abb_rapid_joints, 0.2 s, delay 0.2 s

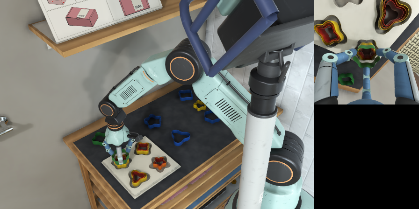R joints -25 39 93 -3 44 -63, 489 231 929, -1 0 -100, 0 100 0, 55, tips 0 -35 146, 30 17 147, -31 18 147. Torso joints 312. Base. Camera -254 628 1823, 62 -49 -62, -64 -77 -3
MoveAbsJ [-24.9,39.4,92.7,-3.0,43.8,-62.8], vmax, fine, tool0;
g_MoveTo 54.7;
Set_thumb [0.0,-35.3,146.4];
Set_index [30.0,17.3,146.7];
Set_middle [-31.4,17.8,146.6];
Set_torso [312.5];
Set_base [0.0,0.0,0.0];

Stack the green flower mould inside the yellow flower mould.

MoveAbsJ [-25.0,40.1,93.4,-3.4,42.0,-62.3], vmax, fine, tool0;
g_MoveTo 40.3;
Set_thumb [0.0,-32.3,145.6];
Set_index [25.6,13.9,145.7];
Set_middle [-26.7,15.4,145.6];
Set_base [-0.1,0.0,0.0];
